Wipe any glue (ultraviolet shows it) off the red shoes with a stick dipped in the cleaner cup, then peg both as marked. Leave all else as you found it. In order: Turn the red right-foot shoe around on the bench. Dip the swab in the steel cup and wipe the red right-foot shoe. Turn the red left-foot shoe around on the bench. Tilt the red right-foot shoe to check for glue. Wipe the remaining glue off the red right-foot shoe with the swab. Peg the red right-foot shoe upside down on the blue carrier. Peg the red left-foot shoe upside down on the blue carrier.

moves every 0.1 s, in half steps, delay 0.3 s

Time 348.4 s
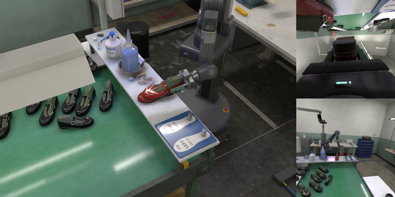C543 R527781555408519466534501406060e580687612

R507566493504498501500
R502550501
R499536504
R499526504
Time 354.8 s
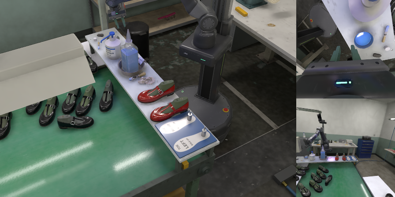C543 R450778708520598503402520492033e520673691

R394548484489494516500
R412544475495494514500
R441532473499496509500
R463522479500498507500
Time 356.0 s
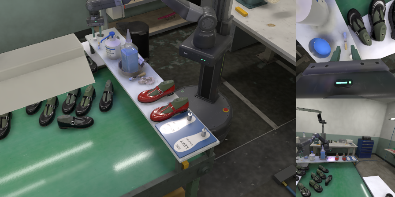C543 R411795705501599486401500488033e495702696

hold
R503498500
hold
hold
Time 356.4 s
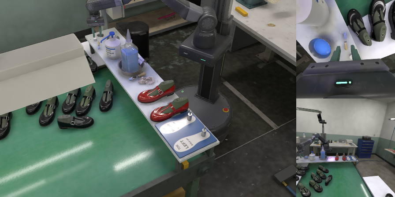C543 R411795705501599486401500488033e495702696

R504514498
R503532495
R503546492500502500500
R503550492
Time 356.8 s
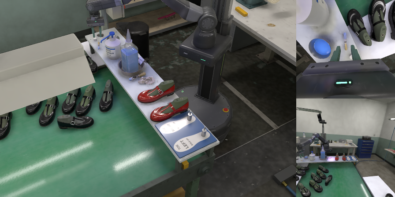C543 R411796705501599486401500488033e495702696

R505544493500502500500
R505536493
R503532495
R502526497
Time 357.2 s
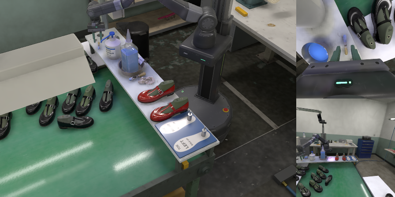C543 R412806703501599486401500489033e493707695

R502514497
hold
hold
R503498502500500500467
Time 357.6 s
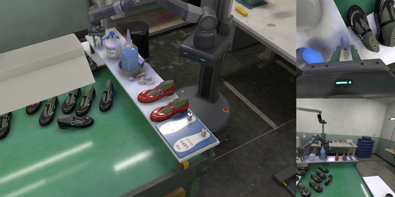C543 R412812702501599486401500489033e491709694

hold
hold
hold
hold
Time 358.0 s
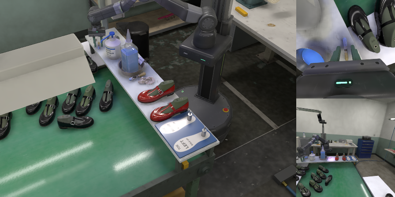C543 R412812702502599486401500489020e491709694

hold
hold
hold
R502480501
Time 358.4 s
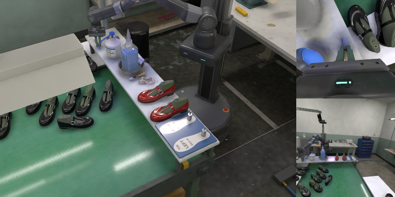C543 R412812702502599486401500489009e491709694

R502462504
R506440509500504500500
R511430512501512498500
R521432512501532491500
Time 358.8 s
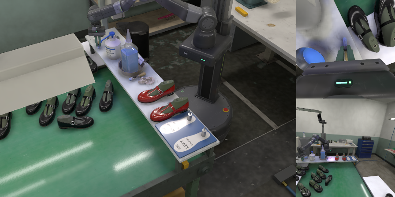C543 R412809702502599486401500489009e492708694

R531446512504554481500
R541456512508574471500
R546462511510586465500
R548466509515592462500
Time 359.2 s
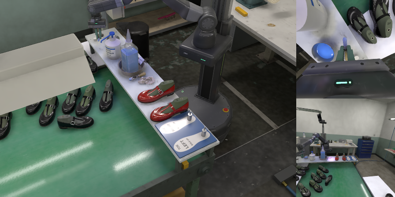C543 R416795705505599487401507513009e497700696

R549470510520594461500
R549476510526592460500
R549480510530590460500
R544488507532580461500
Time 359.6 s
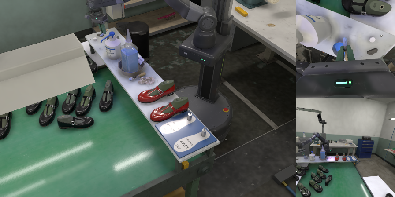C543 R425788707524596488435525572009e497699696

R540494506532570464500
R533504506528556471500
R525510506523542477500
R519520504514526483500
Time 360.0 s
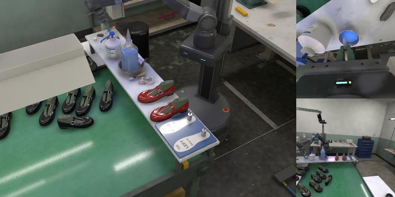C543 R434786709544589490495514599009e495703697

R512524501508512489500
R507516500503504495500
hold
hold
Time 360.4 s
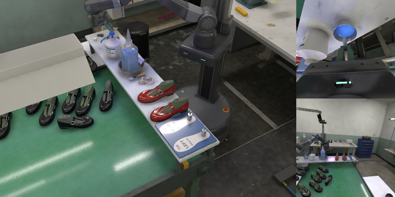C543 R438790710553584490518501598009e492708697

hold
R503510500
R503524500
R503534500
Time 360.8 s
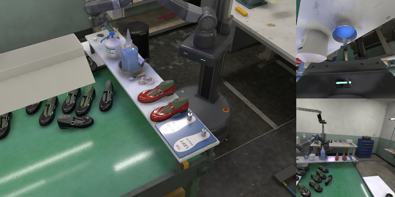C543 R438790709554584490518500598009e492708697

R503538500
R503538500
R503536500
R503532500
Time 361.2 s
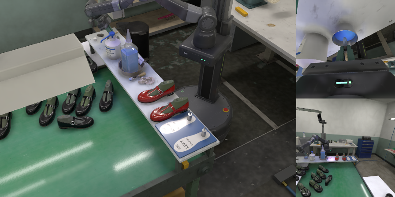C543 R438797709554584490518500598009e491711697

R503526500
R503514500
hold
hold
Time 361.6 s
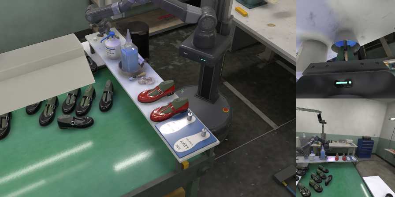C543 R438804709554584490518500598009e489715697

hold
R502482501
R502462501
R504442501
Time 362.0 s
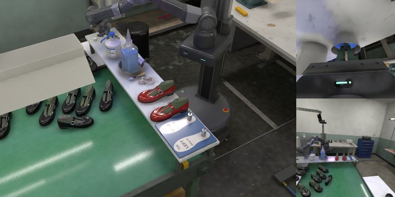C543 R438805709553584490518500598009e489715697

R511430498
R537422489500498497500
R565416480500496493500
R587414470500494490500
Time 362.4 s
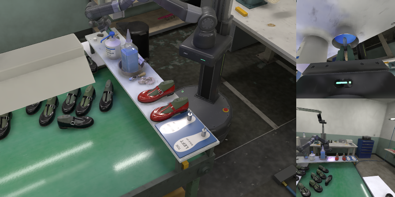C543 R439795709553584490518500598009e492709697

R596416465500492490500
R599420457500490490500
R599424452501488491500
R598430447500486493500
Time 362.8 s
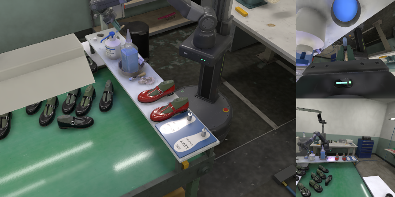C543 R455777703558581493514499599009e504689693

R599436442499484494500
R598442437498480499500
R597448431500476503500
R593454423500472507500
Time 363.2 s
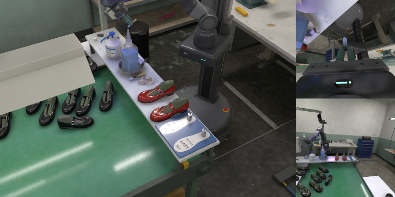C543 R474763694562578498505498600009e517676688

R586462419496468512500
R583472414494464515500
R578480406493462517500
R571490399490458518500
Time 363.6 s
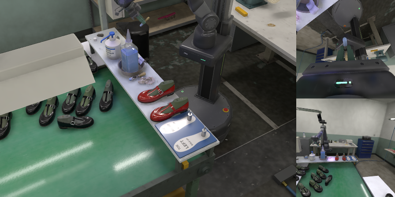C543 R496752676557581511483499599009e543659679

R563500393487456518500
R554512389487456518500
R547520384486458517500
R541530382485460514500
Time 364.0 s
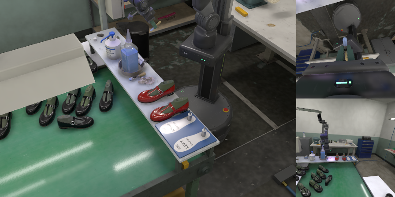C543 R511750655540589521453500588009e562653675

R532536381486464512500
R525546381486468512500
R519552379485470511500
R513558380486474510500
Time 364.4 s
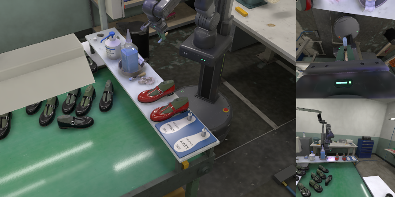C543 R520756630524595522429501570009e568654668

R507562383487476508500
R503566385487480508500
R499570387484482508500
R497574390484484508500
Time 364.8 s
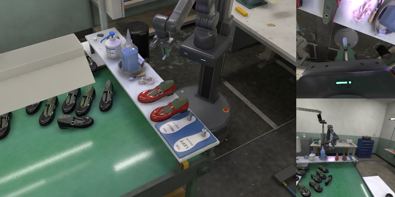C543 R523768604512598518416501554009e566659652

R494576393487486508500
R493572405488488506500
R493564419488490506500
R496546443489494505500
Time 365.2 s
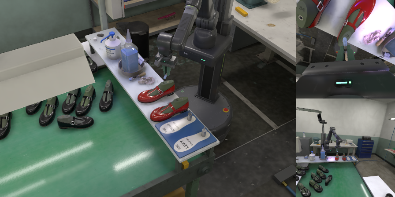C543 R523783581505599510410500543009e564669635

R498532464493496503500
R499516484
hold
hold
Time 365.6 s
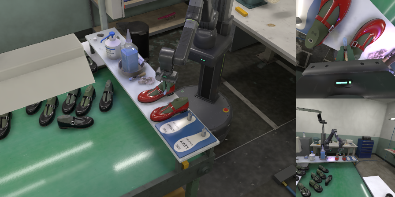C543 R523793568502600504408500539009e563676627

R499498502
hold
hold
hold
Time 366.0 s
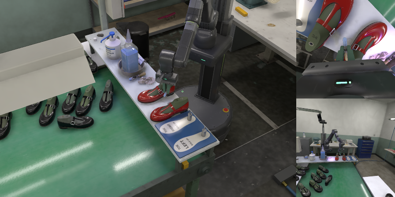C543 R522795567501600503408500538009e562678625

R498500503
hold
hold
hold
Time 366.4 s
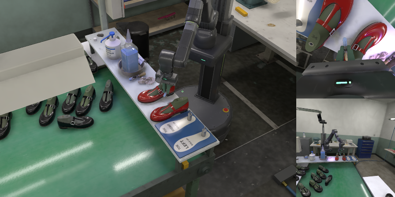C543 R522795567501600503408500538009e562678625

R503514500
R505532496
R507550490
R506556487
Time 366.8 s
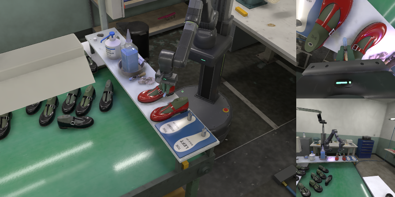C543 R522796567501600503408500538009e562679624

R505544486
R502524487
R499508484
R493502483
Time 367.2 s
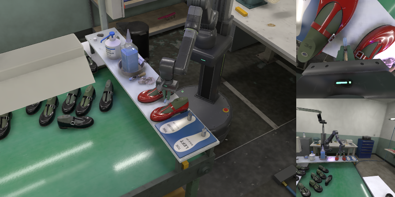C543 R523807564502600504408500538009e561685618

R479500485
R465498488
R465498488
R475498487
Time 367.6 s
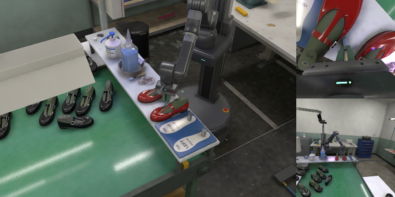C543 R521808560501600503408500538009e559688616

R491498491
R504498498
R510500502
R513498502
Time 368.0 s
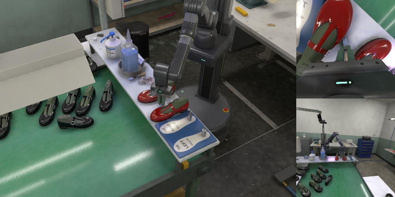C543 R516808557502600503408500538009e556691614

R513498502
R513498502
R513498502
R513498502
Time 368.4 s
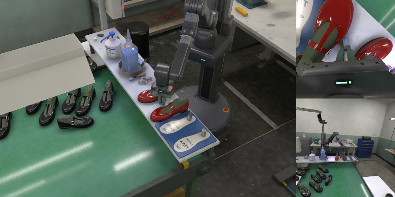C543 R517808558501600504408500539009e558690615

R513500502
R513500502
R513498502
R513498502
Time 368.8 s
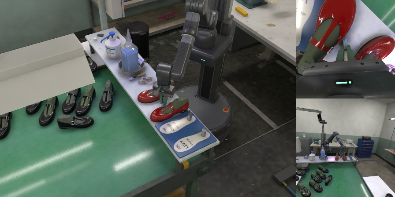C543 R519808559501600504408500539009e559690615

R514498500
R514500500
R514498500
R512498501
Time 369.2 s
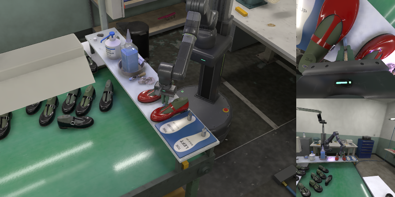C543 R521808559501600504408500539009e560689615

R512498501
R513498502
R514498500
R514498500
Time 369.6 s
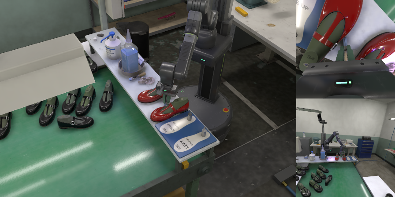C543 R523808560501600504408500539009e561688615

R514498500
R514498500
R514498500
R514498500
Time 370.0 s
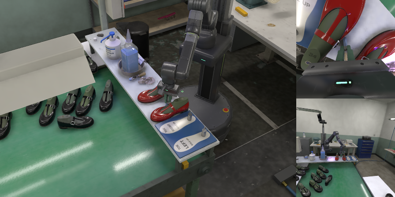C543 R525808560501600504408499539009e562687616

R514498500
R514498500
R514498500
R514498500
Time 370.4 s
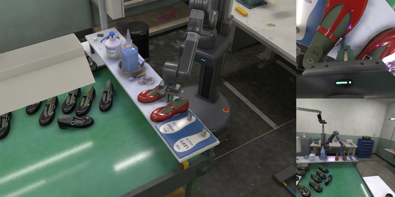C543 R527808561501600504408499539009e563686616

R514498500
R513498499
R513498499
R514498500
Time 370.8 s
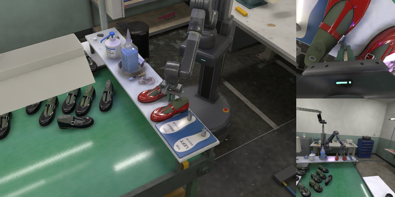C543 R529808561501600504408500539009e564685616

R516496499
R513496499
R513496499
R513498499
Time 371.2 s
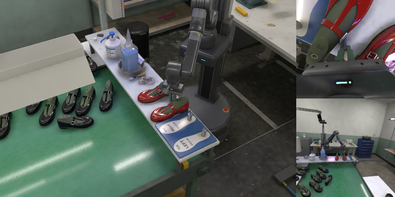C543 R531808562501600504408499539009e565685617

R510498500
hold
hold
hold
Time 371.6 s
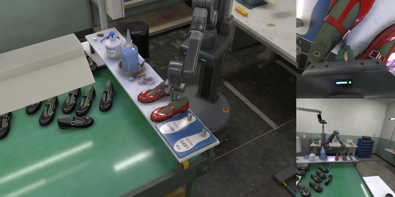C543 R533808562501600504408500539009e566684617

R494502501
R480504501
R443506491
R413504481
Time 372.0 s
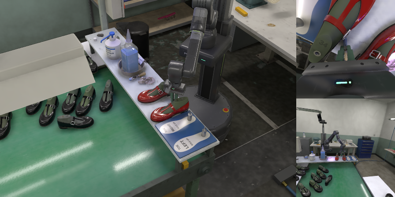C543 R533808562501600504408500538009e566684617

R423502478
R452500481
R482498490
R502498497
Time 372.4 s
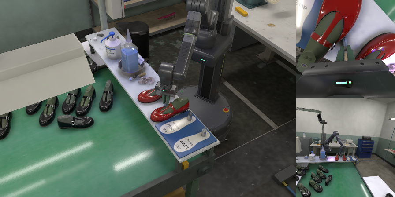C543 R518809558502600503408501538009e558690615

R512498501
R513498502
R513500502
R513500502
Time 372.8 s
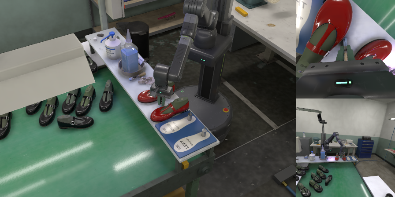C543 R516809557501600504408500539009e557691614

R513498502
R513498502
R513498502
R513498502
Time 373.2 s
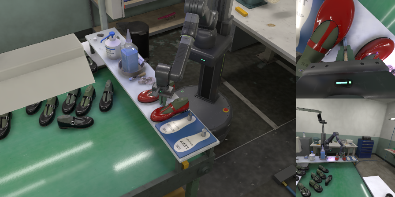C543 R518809558501600504408500539009e558691614

R513498502
R513498502
R513498502
R513500502
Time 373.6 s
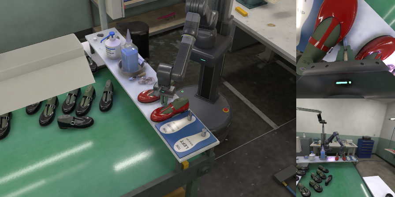C543 R520809559501600504408500539009e559690615

R513500502
R514498500
R514498500
R514498500
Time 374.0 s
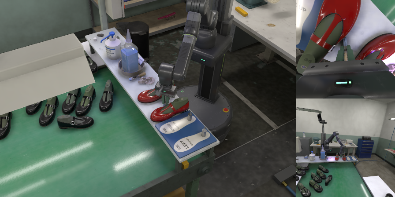C543 R522809559501600504408500539009e560689615

R514498500
R514498500
R514498500
R514498500
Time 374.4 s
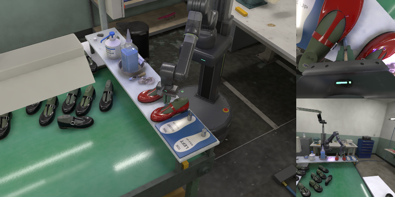C543 R524809560501600504408499539009e561688615

R513498499
R513498499
R514498500
R514498500
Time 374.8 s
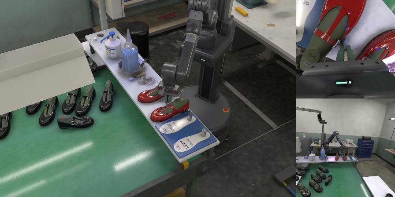C543 R526809560501600504408499539009e562687615

R514498500
R513498499
R513496499
R514496500
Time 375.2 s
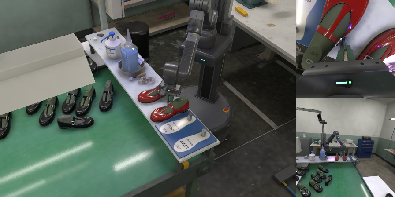C543 R528809561501600504408500539009e563687616

R516496499
R514498500
R513498499
R514498500
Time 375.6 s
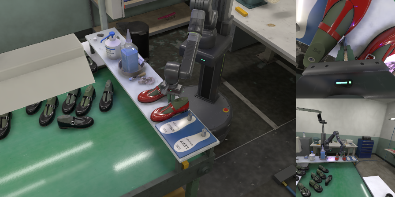C543 R529809561501600504408499539009e564686616

R514496500
R514496500
R513496499
R513498499
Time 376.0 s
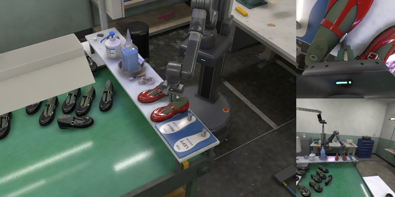C543 R531809562501600504408499539009e565685616

hold
hold
hold
R497494500
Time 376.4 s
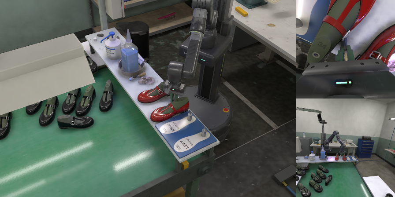C543 R533809562501600504408499539009e566685617

R482492502
R443494491
R412502482
R423504478
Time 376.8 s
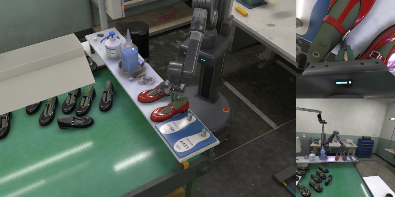C543 R531808562501600503408500538009e565685617

R453500479
R484496489
R501496498
R510498502
